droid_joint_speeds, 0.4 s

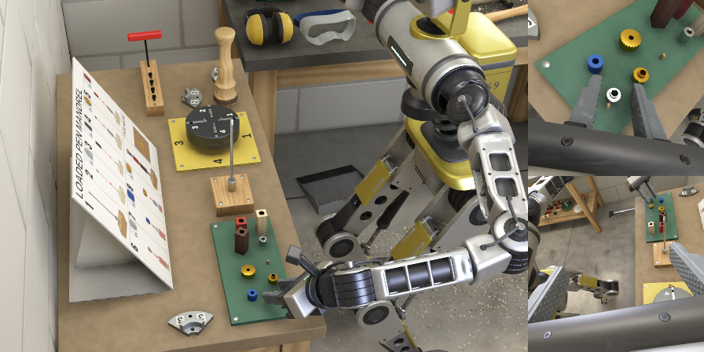R joints 103 44 -58 79 -40 93 -33, 419 -126 391, -14 83 -54, 99 9 -11, 110. L joints 44 75 -48 83 -56 61 -68, 495 373 35, 40 -64 -65, -85 -53 0, 32. Torso joints 347. Base. Camera 819 1247 1146, -24 -71 -66, -96 29 3

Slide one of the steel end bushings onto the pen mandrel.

[0.00, 0.00, 0.00, 0.00, 0.00, 0.00, 0.00, 0.00, -0.03, -0.01, -0.01, -0.02, 0.01, -0.03, -0.04, 0.71, 0.000, 0.000, 0.000, 0.000]
